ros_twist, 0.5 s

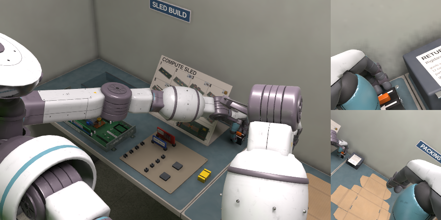R 429 -545 531, 0 0 -100, 100 0 0, 119, tips 21 -14 152, 30 130 154, 6 130 155. L 985 -186 34, 10 -15 -98, -99 -6 -9, 47, tips 21 -24 153, 34 -91 155, 9 -91 154. Base. Camera -206 -756 1133, 60 52 -60, 67 -75 2

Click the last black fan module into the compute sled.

right_twist: {linear: {x: 0.000, y: 0.000, z: 0.000}, angular: {x: 0.00, y: 0.00, z: 0.00}}
right_gripper: {position: 0.119}
right_thumb: {thumb_x: 0.000, thumb_y: 0.000, thumb_z: 0.000}
right_index: {index_x: 0.000, index_y: 0.000, index_z: 0.000}
right_middle: {middle_x: 0.000, middle_y: 0.000, middle_z: 0.000}
left_twist: {linear: {x: 0.000, y: 0.000, z: 0.000}, angular: {x: 0.00, y: 0.00, z: 0.00}}
left_gripper: {position: 0.037}
left_thumb: {thumb_x: 0.000, thumb_y: -0.001, thumb_z: -0.001}
left_index: {index_x: 0.000, index_y: 0.009, index_z: 0.000}
left_middle: {middle_x: 0.000, middle_y: 0.012, middle_z: 0.000}
cmd_vel: {linear: {x: 0.000, y: 0.000}, angular: {z: 0.000}}
